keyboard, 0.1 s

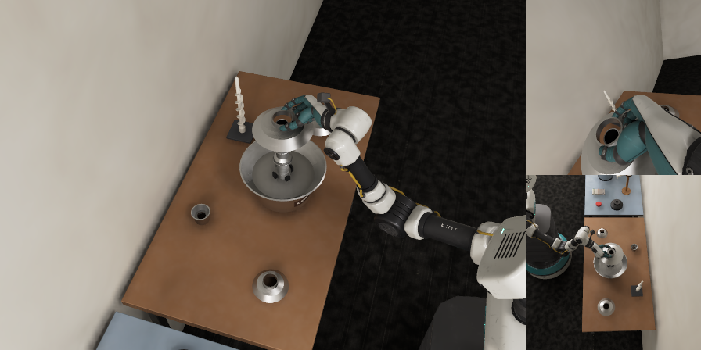R 15 1064 1008, -85 53 5, 7 0 100, 36, tips 16 11 125, 15 79 125, 6 45 63, -10 43 56, -22 41 51. Base. Camera 1397, -3 79 61, 100 4 0

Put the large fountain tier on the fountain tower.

> d1 f5 x16
